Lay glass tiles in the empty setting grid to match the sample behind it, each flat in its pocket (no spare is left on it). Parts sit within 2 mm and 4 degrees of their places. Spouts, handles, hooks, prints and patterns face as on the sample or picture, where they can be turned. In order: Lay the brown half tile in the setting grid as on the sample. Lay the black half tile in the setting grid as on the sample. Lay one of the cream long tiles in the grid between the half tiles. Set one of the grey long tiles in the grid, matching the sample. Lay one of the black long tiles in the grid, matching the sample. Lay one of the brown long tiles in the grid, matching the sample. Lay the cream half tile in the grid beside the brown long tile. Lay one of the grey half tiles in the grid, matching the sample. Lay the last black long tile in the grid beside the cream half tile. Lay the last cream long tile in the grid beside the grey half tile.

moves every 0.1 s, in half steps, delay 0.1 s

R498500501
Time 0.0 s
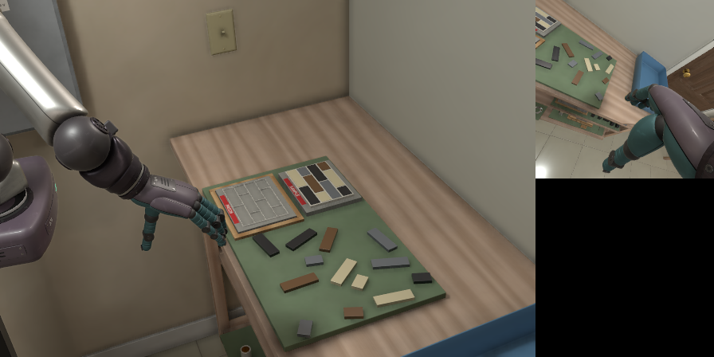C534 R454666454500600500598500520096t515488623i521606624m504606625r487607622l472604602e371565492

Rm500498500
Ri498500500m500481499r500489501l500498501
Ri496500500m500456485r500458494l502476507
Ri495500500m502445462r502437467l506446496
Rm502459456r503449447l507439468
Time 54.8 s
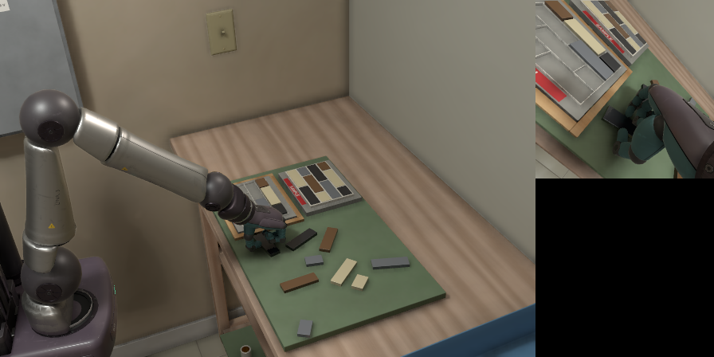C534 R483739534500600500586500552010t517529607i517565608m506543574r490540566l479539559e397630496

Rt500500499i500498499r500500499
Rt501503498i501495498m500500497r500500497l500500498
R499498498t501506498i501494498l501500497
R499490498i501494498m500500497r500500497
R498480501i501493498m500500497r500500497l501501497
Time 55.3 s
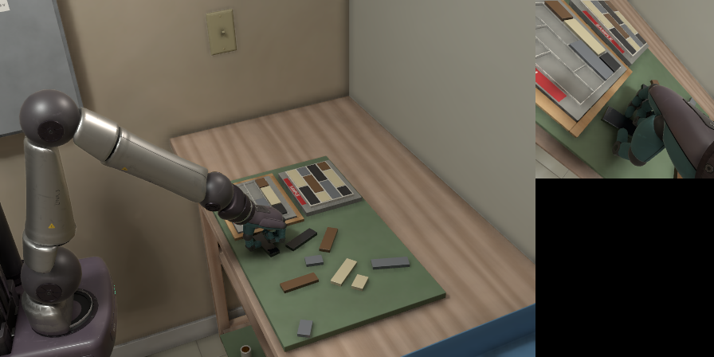C534 R483739534500600500586500552010t517528606i518564608m507543572r490540564l479539558e397630496

R495464512501504497500t500507497i501493497m500500497r500500497
R493454529503506496500m500500497r500500497l500500498
R490450556503510496500m500500497r500500497l500500498
R487456580503510496500
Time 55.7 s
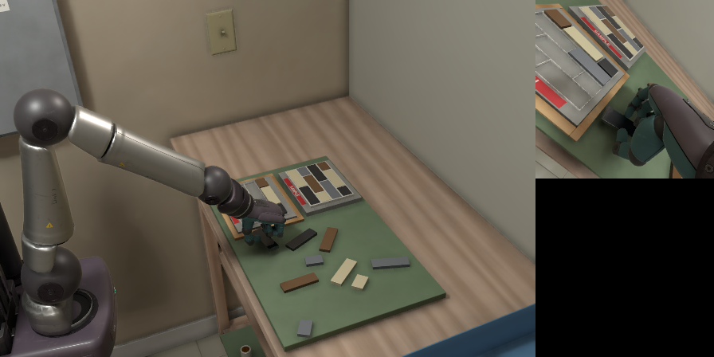C534 R483735536501600500586499550010t518528607i518564608m507543568r490540560l479540555e394629497

R484466607503512496500m500500497r500501498l500501498
R479478624503512496500
R479486635502512495500e491508571
R478492638503512494500m500501498r500501499l500501499e491514583
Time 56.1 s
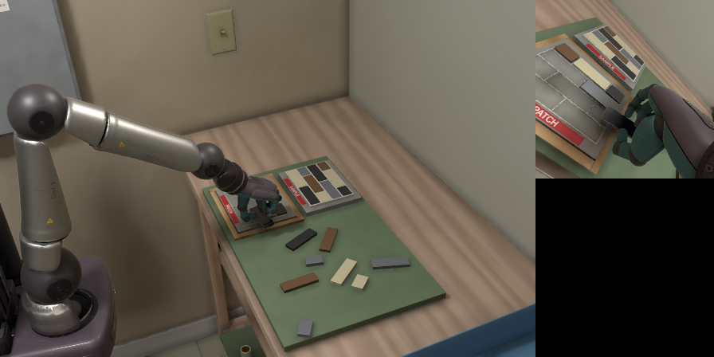C534 R481729551503600501589497545010t517528607i518564608m507544565r490540558l479541552e391629502

R478498633503512494500e488518589
R480502625503512494500e486522590
R482508604504510495500r499501499l500500499e487522583
R486514581503510496500e485522572
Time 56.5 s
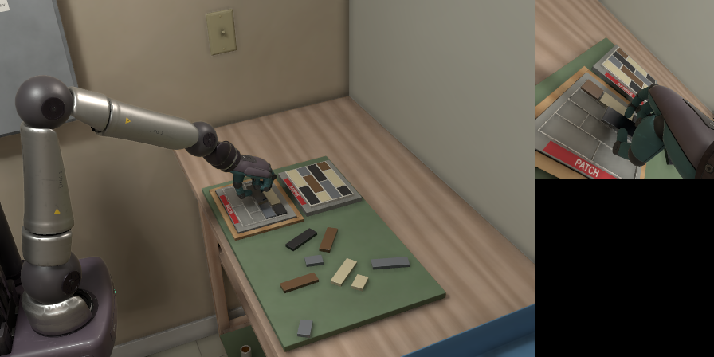C534 R478729572505600502592494539011t517528607i518564608m507544563r490541557l478542552e389632515

R490518551503508496500
R493518529
R496512514
R497506504502502499500
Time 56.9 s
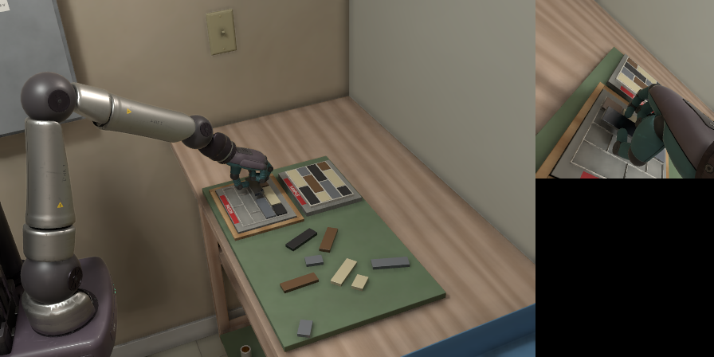C534 R477732583508600502593492535011t517528607i518564608m507544563r490542556l478542551e388635525

hold
hold
hold
hold
R498502497500498500500
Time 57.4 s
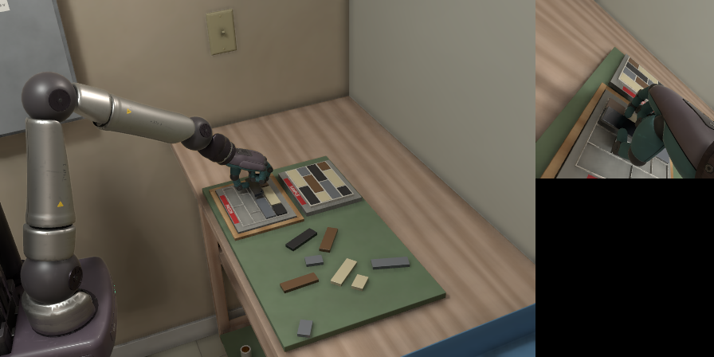C534 R477733584508600503594492534011t517528607i518564608m507544563r490542556l478542551e387635527

R498506497
R498510497501498497500
R498510497
hold
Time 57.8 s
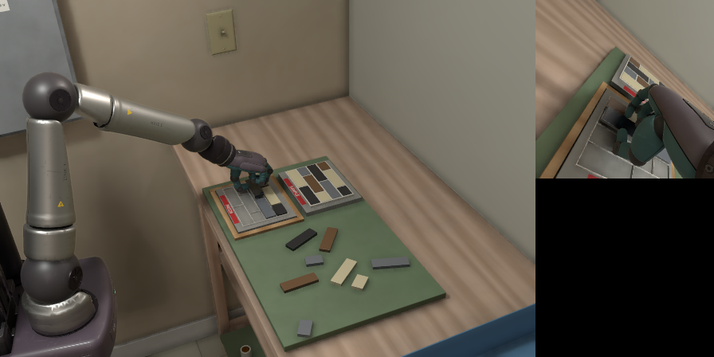C534 R477734584508600503593491535011t517528607i518564608m507544563r490542556l478542551e388635527

R496504497
R497504499
R497504499
R499504498
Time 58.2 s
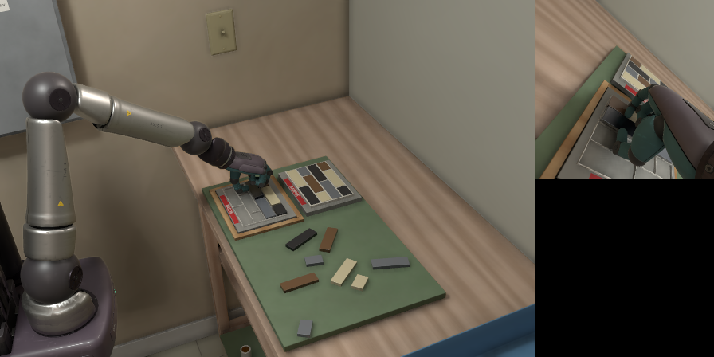C534 R476735584509600503593490535011t517528607i518564608m507544563r490542556l478542551e387636528

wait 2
R498498497t500505498i501495498r500501500
R498496497t500502499i500498499
R498492497t500499500i500501500r500499500
R500488496500502500500t500496500i500503500r500499500
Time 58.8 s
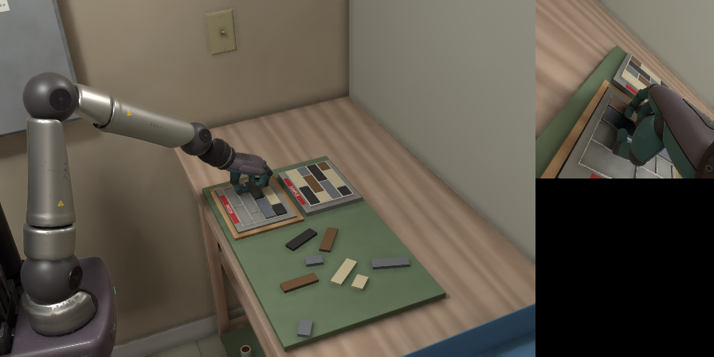C534 R476735584509600503593490535011t517529607i518564608m507544563r490543556l478542551e387636528

R509482488499510503500i500504500
R520478475499518503500t500498500m500499504r500499502l500499501
R541478454499526503500m500499507r500499506l501498505
R557478434500530504500m500498507r500499505l501499504
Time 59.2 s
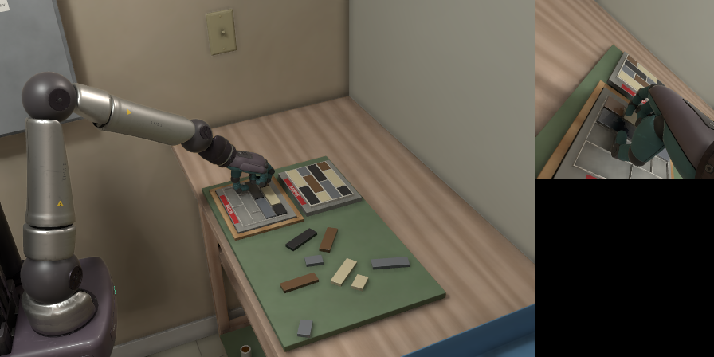C534 R478733582508600502595492529016t517525607i518568608m507544565r490541557l478541551e387636528

R575484413498534505500m500500506l501498504
R588488399498534505500m500501505r500500502l500499504
R596494392500534504500r500500502
R598496388500534504500r500500502l500501503
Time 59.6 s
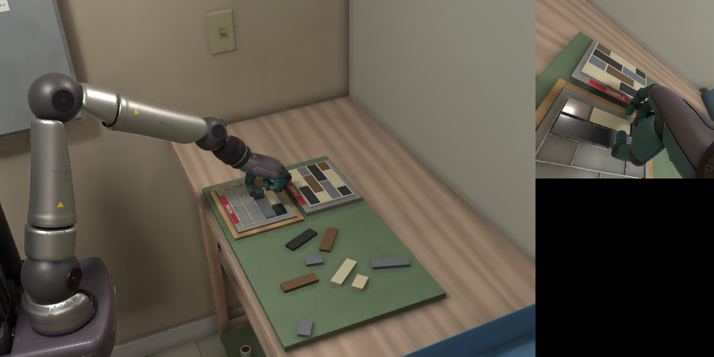C534 R488731570506600501599494514015t517525607i517568608m507543572r490540562l479539556e391636527

R597498387500534504500r500500502l501500502
R595498388499536503500r500500502
R591502392499536503500r500500502
R586506400500534504500
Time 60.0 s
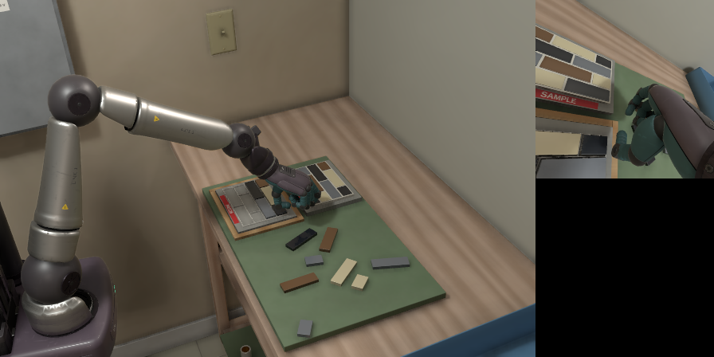C534 R506731551503600500600497492016t517525607i517568608m507544574r490540565l479539560e402639527

R572516415500534504500
R556524432502530503500
R535528456501526502500
R519526473500518500500
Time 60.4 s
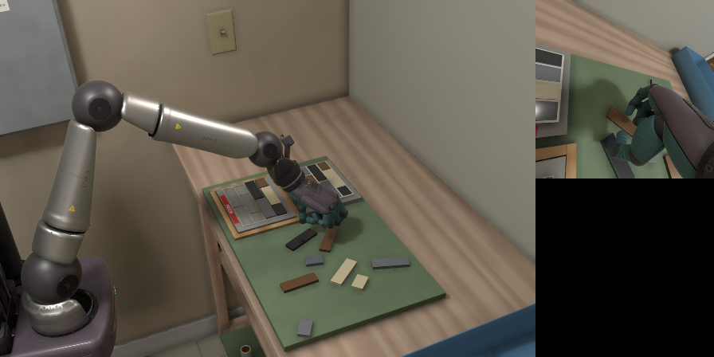C534 R516733539500600500597500476016t517525607i517568608m507544574r490540566l479539560e410643529

R508518486
hold
R500502496500502500500
hold
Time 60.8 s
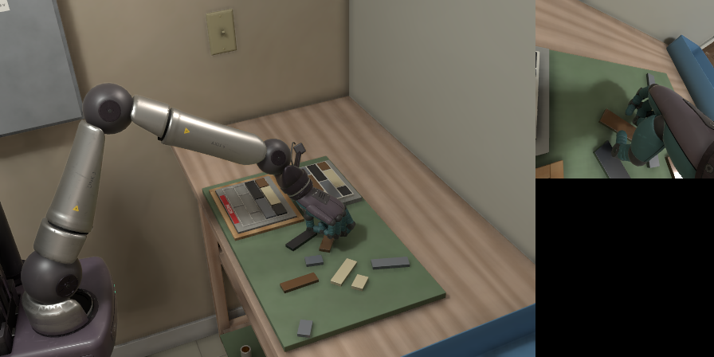C534 R519736536500600500595500469016t517525607i517568608m507544574r490540566l479539560e413645531

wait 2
R499506498
R499512498
R499516498
R499514498
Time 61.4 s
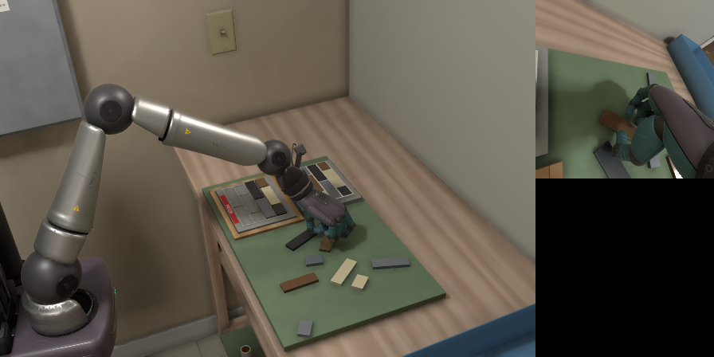C534 R519737535500600500595500468016t517525607i517568608m507544574r490540566l479539560e413646532

hold
hold
hold
hold
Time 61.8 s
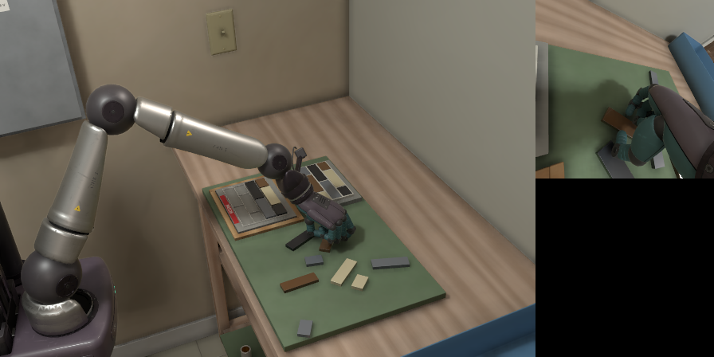C534 R519739535500600500595500468016t517525607i517568608m507544574r490540566l479539560e414646532

Rt500505500i500495500
hold
Ri500495500
Rt500499499i500499499
Rt500501498i501497498m500500499r500500499l500500499
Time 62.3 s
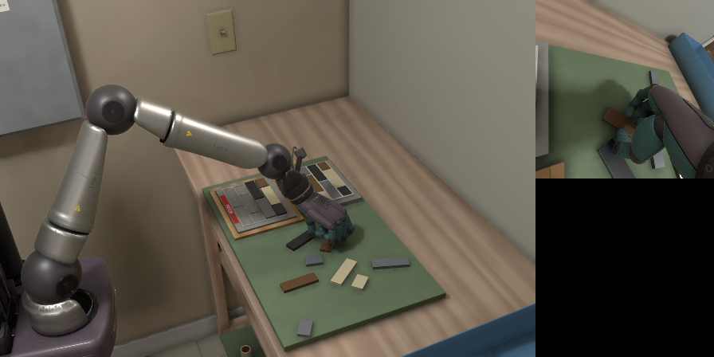C534 R519739535500600500595500468011t517528607i517564608m507544574r490540566l479539560e414646532

R496500497t500502498i501496498m500500497r500500497l500500498
R496494497t500503499l501500497
R496484497t500504499i500495498m500500497r500500497
R492472502500494500500t501505498i501494498m500500497r500500497l501500497
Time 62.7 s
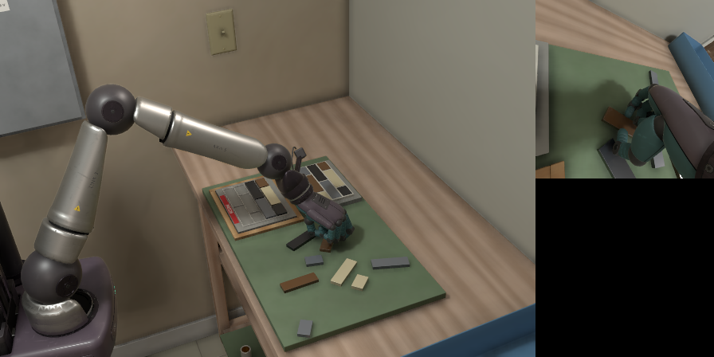C534 R519739535500600500595500468011t517528606i518564608m507544571r490540563l479539558e414646532

R485458510502486499500t500506497i501493497m500500497
R467452523501478497500m500500497r500500497l500500498
R446454539500472496500i501492497m500500497r500501497l500500498
R424462556500468496500
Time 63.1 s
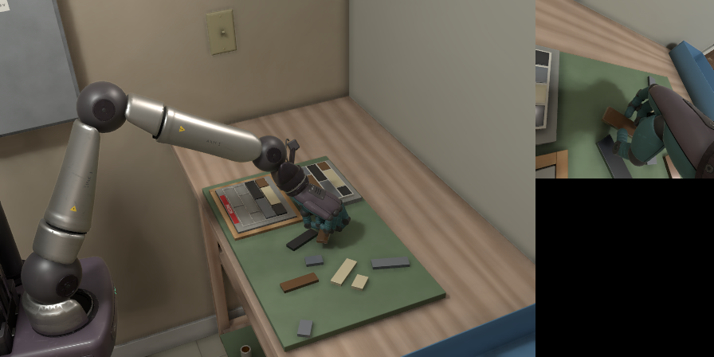C534 R516733538501600500597499476011t518529607i518564608m507544568r490540560l479539555e411643529

R408472569498466497500m500500497r500501498l500501498
R399482574500466496500
R395490579500466496500
R393496580501466497500m500501498r500501499l500501499
